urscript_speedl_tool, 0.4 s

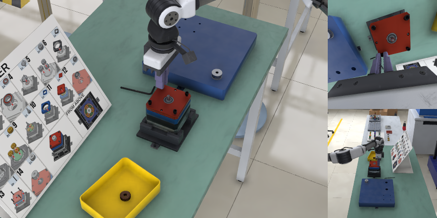R 0 905 935, -2 100 0, -48 -1 -88, 8. Camera 1024, 0 73 68, 100 -1 0

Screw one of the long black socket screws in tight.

speedl(in_tool([-0.001, 0.000, 0.000, -0.02, 0.00, 2.01]), a=5)
rq_move(255)
